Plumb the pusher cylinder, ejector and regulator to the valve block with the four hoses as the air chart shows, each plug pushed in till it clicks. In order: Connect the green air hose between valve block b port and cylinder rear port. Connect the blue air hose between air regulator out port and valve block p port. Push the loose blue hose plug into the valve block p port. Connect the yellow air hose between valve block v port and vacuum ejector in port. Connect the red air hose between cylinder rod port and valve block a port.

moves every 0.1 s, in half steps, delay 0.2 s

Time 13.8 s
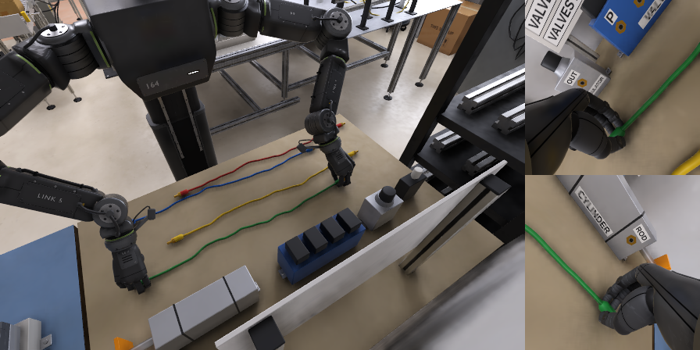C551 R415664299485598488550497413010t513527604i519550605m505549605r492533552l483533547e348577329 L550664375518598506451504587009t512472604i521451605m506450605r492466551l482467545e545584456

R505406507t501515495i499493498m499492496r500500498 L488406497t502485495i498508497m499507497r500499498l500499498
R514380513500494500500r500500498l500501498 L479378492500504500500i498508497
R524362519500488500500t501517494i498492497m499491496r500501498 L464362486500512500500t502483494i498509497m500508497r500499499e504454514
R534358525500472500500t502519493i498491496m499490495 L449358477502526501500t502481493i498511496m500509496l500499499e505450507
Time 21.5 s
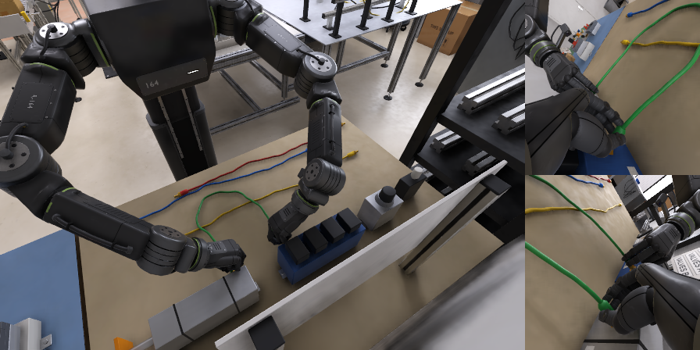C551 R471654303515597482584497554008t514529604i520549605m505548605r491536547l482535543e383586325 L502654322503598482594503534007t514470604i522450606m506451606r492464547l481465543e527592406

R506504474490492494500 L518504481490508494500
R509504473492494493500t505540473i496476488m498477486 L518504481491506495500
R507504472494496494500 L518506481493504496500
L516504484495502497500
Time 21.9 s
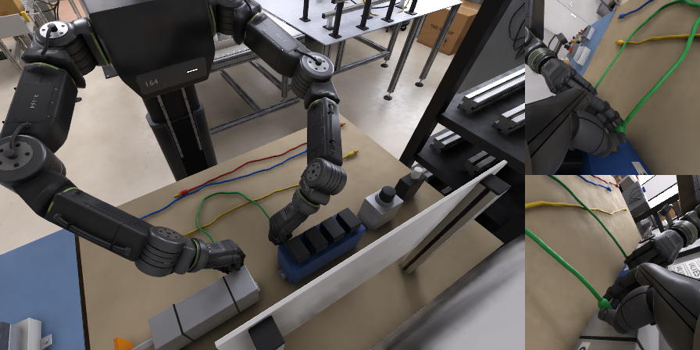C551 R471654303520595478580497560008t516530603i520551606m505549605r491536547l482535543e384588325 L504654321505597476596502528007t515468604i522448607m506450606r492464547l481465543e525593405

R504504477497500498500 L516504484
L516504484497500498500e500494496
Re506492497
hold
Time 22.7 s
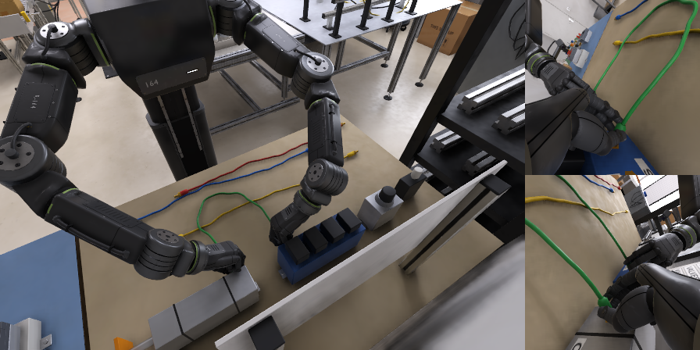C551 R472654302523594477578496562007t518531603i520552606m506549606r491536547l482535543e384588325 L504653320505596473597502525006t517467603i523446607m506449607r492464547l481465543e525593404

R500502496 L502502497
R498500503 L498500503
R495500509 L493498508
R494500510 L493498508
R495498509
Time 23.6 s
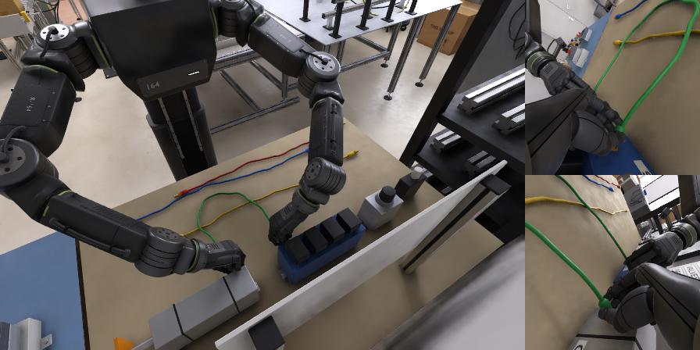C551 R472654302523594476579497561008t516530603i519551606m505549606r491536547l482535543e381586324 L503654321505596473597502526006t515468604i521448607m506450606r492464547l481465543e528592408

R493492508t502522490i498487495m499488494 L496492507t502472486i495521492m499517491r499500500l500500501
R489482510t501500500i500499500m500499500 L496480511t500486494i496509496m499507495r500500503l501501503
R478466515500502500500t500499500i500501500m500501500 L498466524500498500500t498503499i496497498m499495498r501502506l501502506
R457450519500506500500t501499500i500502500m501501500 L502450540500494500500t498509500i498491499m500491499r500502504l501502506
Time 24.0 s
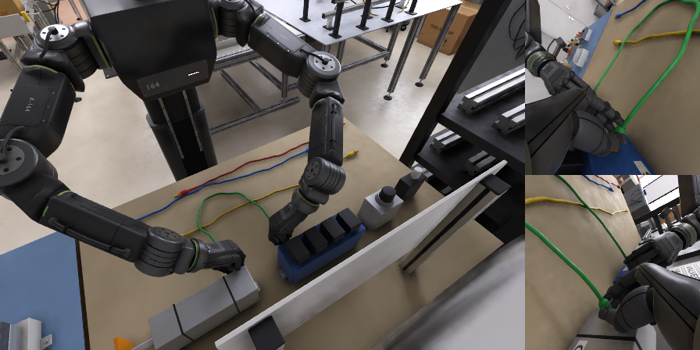C551 R472654302523594476579497561008t515530603i519552606m505549606r491536547l482535543e381586324 L503653321506596473597502526007t515470604i524450606m507451606r491464546l481465542e529592408

R432446518500520500500t500497500i500502500m500503500 L514446559500480500500t499513501i499490500m500489501r500501503e549462559
R409450514503538499500t499493501i500505500m500507500r500499503l500498502 L526452571501460503500t499509501m500494501r500500502
R394462508505556499500t498492500i501505499m500508499l500499502e393426509 L535462578501442505500t500503500i500498500l500500501
R383470506507566500500t498494500r500499506l501498504e394426519 L541470581501432505500r500500502e539474569
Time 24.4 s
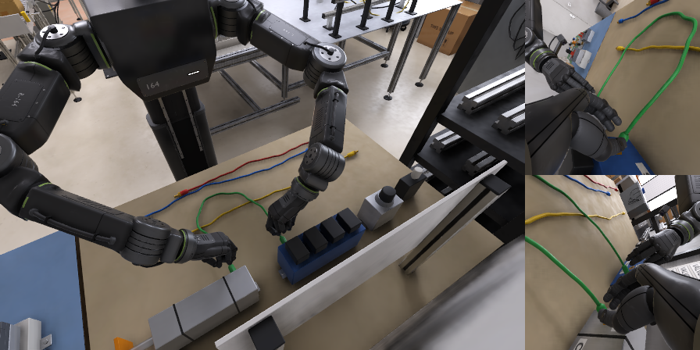C551 R465647305522594475581497558011t516529604i519554606m505551606r491536547l482535543e373580324 L504647326507596473595501530020t513477604i520443605m506444605r491466552l482467549e534588414

R381478505510572499500t498497501l500500503 L542478582500428507500e540456598
R383484506511574497500l500500502 L543484581499426506500e531462594
R385492503509574496500r500500502l500500501 L544492579499424506500r500500501
R388494497506574497500l500500501 L545496575500424507500
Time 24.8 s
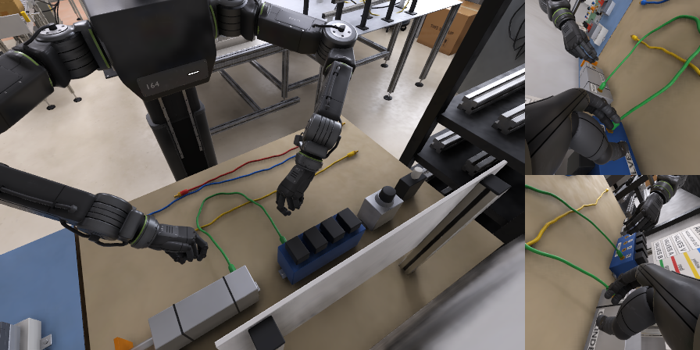C551 R447642305512595471596496526025t514521604i520558605m505558605r491534552l482533547e354569326 L511642339515596478579502562025t513479604i520441605m506442605r492466554l482467550e543581431

R389498491505576499500 L547498571500424507500r500501501
R391500488505576499500r500500501l501500501 L549500568501422505500
R394504487505576499500 L548504565500422504500
R396506488505574499500 L549506563501422503500
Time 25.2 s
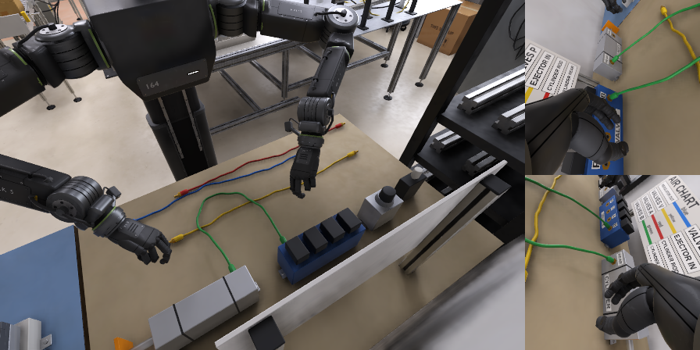C551 R427641305502596473598494484026t513521605i520559605m505559605r491534554l481534548e337571335 L519641352520597485545505589025t513480604i520441605m506442605r492466555l482467550e546578446

R400508488507574500500r500499501l500500501 L547508558501424503500
R408510488507574500500i500499500 L545508554501424503500
R419510488507570500500 L540510546500428504500
R434512490505562499500l500499501 L533512538501436503500
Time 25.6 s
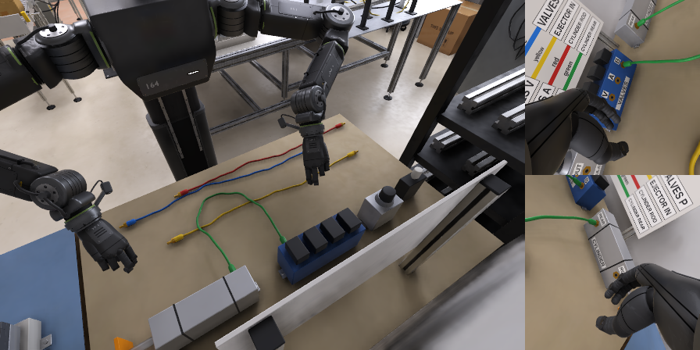C551 R410642303492597478583494444026t513521605i520559605m505559605r491534555l482533549e326573344 L527642363522597495502505600025t513480604i520441605m506442605r492467556l482467550e546581456

R453512493504550500500 L525512528501448503500
R471510495502540501500 L515512518502460501500e501504487
R485508498502526501500 L508508509502472501500e500504484
hold
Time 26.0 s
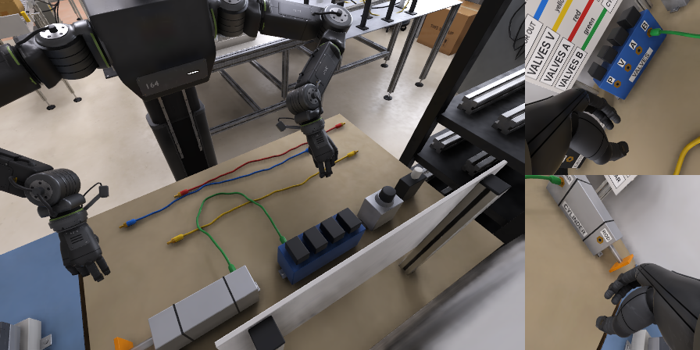C551 R398644301487598486557496418025t513521605i520558605m505559605r491533556l482533550e323573347 L533644370520598503465505594025t513480604i520441605m506442605r492467556l482467550e545583458

hold
R498498503500502500500
hold
R501498503
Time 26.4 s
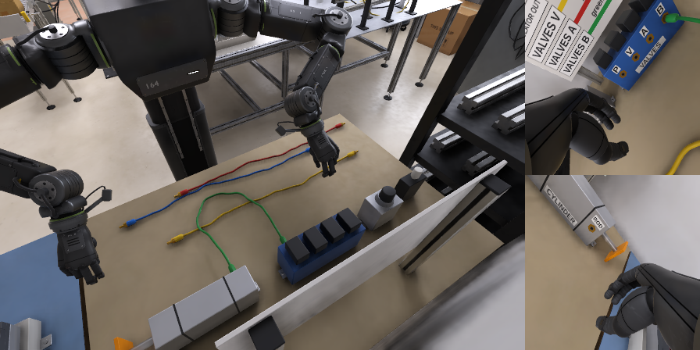C551 R396645301485598488547496412025t513521605i520558605m505559605r491533556l482532550e324573346 L534645371519598506454504589025t513480604i520441605m506442605r492467556l482467550e546583456

B499500500
B492503500
B480509500
B467516500
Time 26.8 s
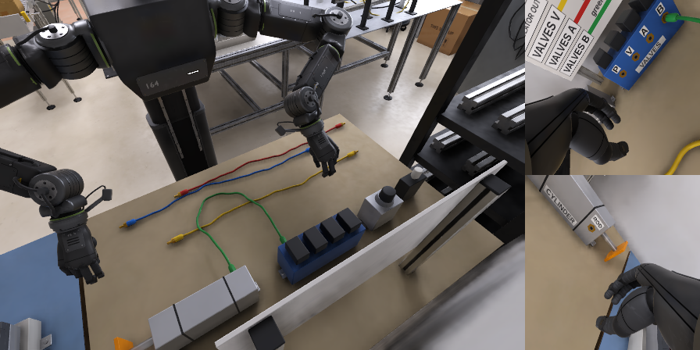C551 R396645301485598488546496411025t513521605i520558605m505559605r491533556l482532550e324573346 L534645371519598506454504589025t513480604i520441605m506442605r492467556l482467550e545583456

B456520500
R500492512 B450522500
B449523500
B452522500
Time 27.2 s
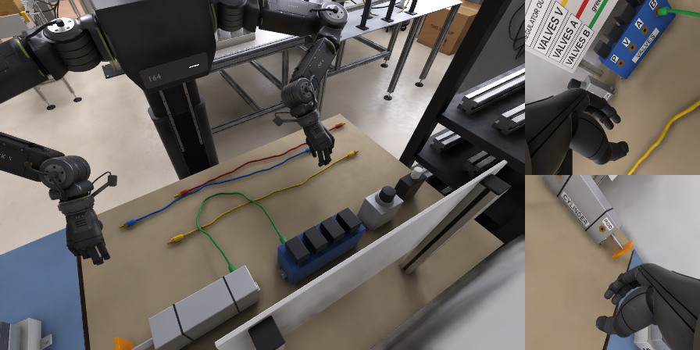C551 R394645315485598488546497412025t513521605i520558605m505559605r491533556l482532550e322573361 L532645385519598506454504589025t513480604i520441605m506442605r492467556l482467550e544583471

B460518500
B472512501
B486506501
hold
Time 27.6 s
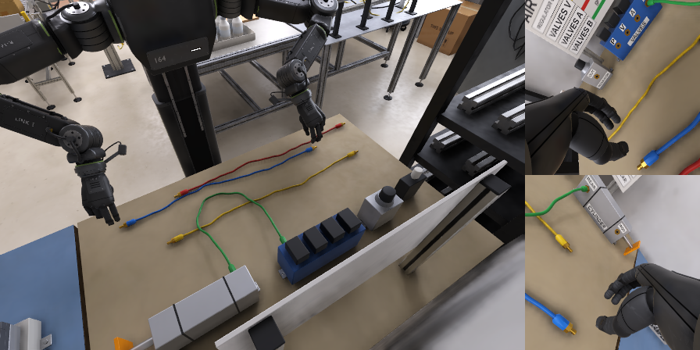C551 R392644338485598488546496412025t513521605i520558605m505559605r491533556l482532550e320573383 L530645408519598505454504589025t513480604i520441605m506442605r492467556l482467550e542583493

hold
hold
hold
hold
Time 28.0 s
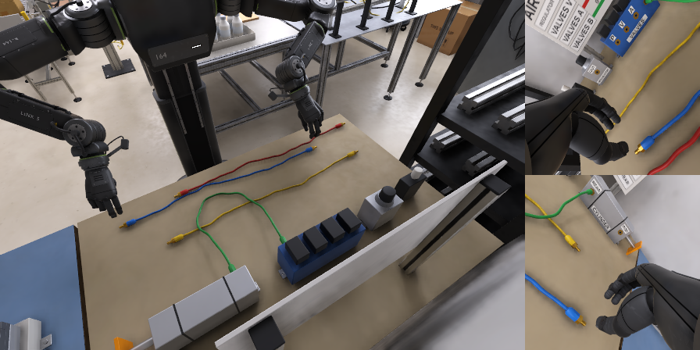C551 R392645341485598488547497412025t513521605i520558605m505559605r491533556l482532550e320573387 L530645411519598506454504589025t513480604i520441605m506442605r492467556l482467550e541583497

hold
hold
hold
R502516501 L502516501
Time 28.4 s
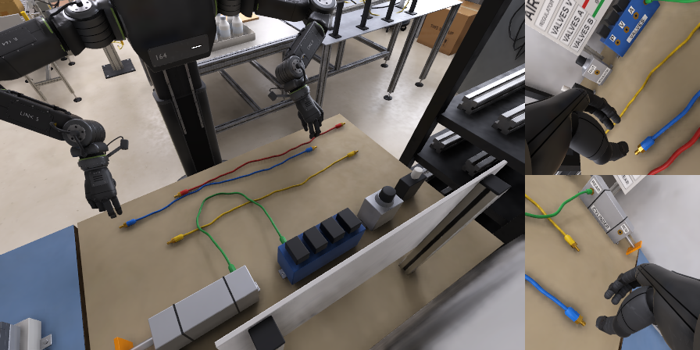C551 R392644342485598488547496412025t513521605i520558605m505559605r491533556l482532550e320573387 L530645412519598506454504589025t513480604i520441605m506442605r492467556l482467550e541583497

R502534504500498500500 L502534504
R505558507500496500500 L506558506
R505574507500494500500 L507574504
R506578506 L507578504
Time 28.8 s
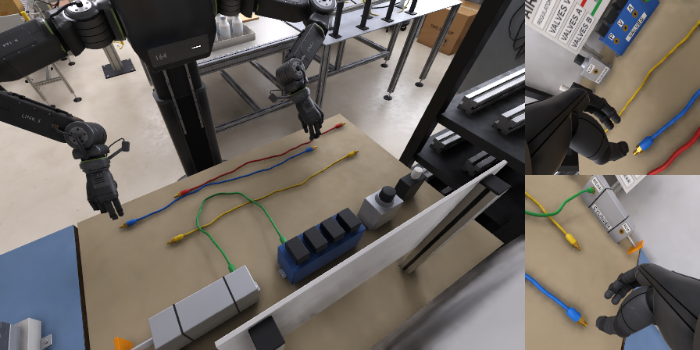C551 R392647341485598488547497412025t513521605i520558605m505559605r491533556l482532550e320574386 L530647412519598506454504589025t513480604i520441605m506442605r492467556l482467550e541584497

R502574504500496500500 L502574504
R502558504 L501560503
R501542503 L500544504
R501524503 L499524502
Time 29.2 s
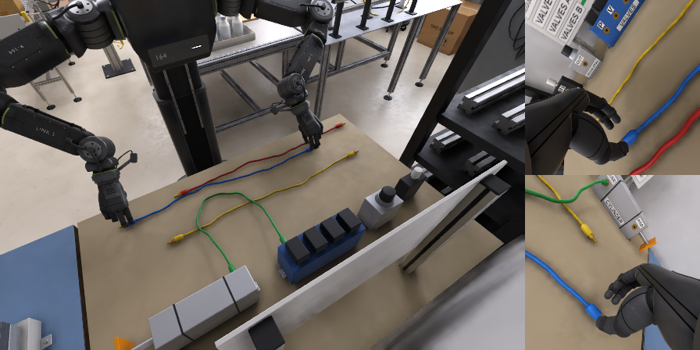C551 R393659342485598488549497413025t513521605i520558605m505559605r491533556l482532550e324578383 L531659412519598506454503589025t513480604i520441605m506442605r492467556l482467550e540589496

hold
L499504502
Rt501499500
Lm500501500
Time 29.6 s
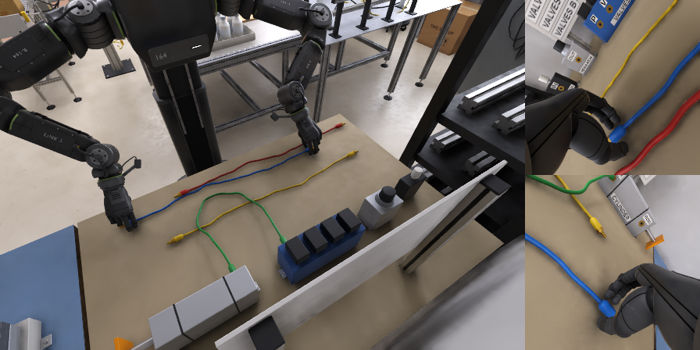C551 R393664342485598488550497413025t512521605i520558605m505559605r491533556l482532550e326581382 L531665412519598506454504589025t513479604i520441605m506442605r492467556l482467550e539591495

Ri500501500 Lt501493499i499504499m500504499r500500499
R497504501t501505500i500496500m500496500 Lt501486497i499507499m499507498r500500497l501500498
R497502501 L500500500t502479493i499511497m499509496
R497500501m500496500 Lt502482494i499509498m499508497
Rt501506500i500495500m500496500 Li499509497m500508497r500500498l500500498
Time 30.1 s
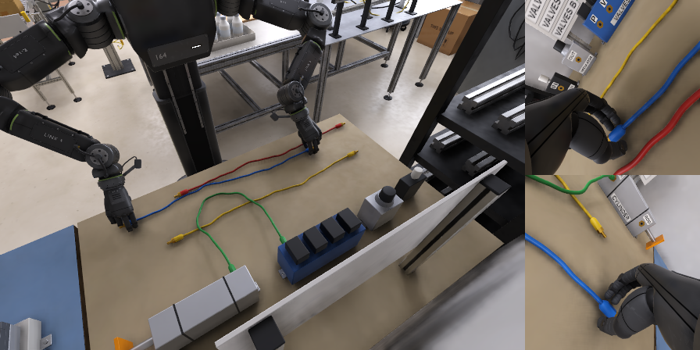C551 R393664342485598488550497413024t512521605i520557605m505558605r491533556l482532550e326581382 L531665412519598506454504589017t513474603i519444605m505445604r492467554l482467549e539592494

Ri500495500m500496500 Li499509498r500500498
Rt500505500i500494500m500495500 Lt501486495m500508498r500500498l500500498
Rt500500499i500494500m500501500 Lt500492497i500505499m500505499r500500498l501499498
Rt500502499i500496499m500499499 Lr500500498
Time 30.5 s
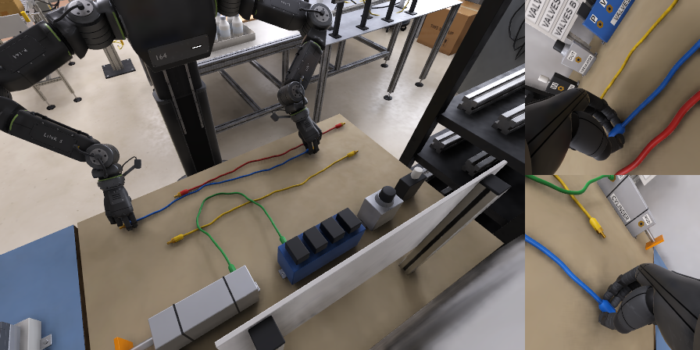C551 R393664342485598488550496413014t512527605i520554606m505553605r491533556l482532550e326581382 L531665412519598506454504589010t513470602i519447604m505448603r492467552l482467547e539592495

Rt501511497i499495498m500495498r500500499l501500499 Lr500500498l500499498
Rt502519494i498491497m499491497r500500497l501500498 Lt501490497i499506499m500506498r500499498
Rt503524491i498489496m499489496
Ri498488495l501500498
